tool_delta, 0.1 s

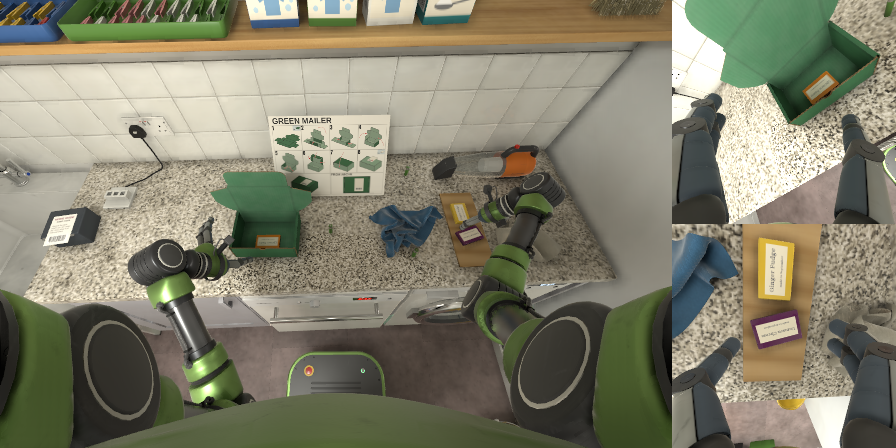R 479 788 462, 12 96 26, 96 -18 21, 98, tips 0 -58 145, 12 56 147, -12 57 146. L -297 683 336, -1 65 76, 67 57 -48, 126, tips 0 76 146, 12 -74 147, -12 -74 147. Base. Head 0 60. Camera 895, 0 87 50, 100 0 0

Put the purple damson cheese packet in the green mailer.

R497498516505496497501t500500500i500501500m500501500 L501500500500500500500t500500500i500501500m500500500 B500500500
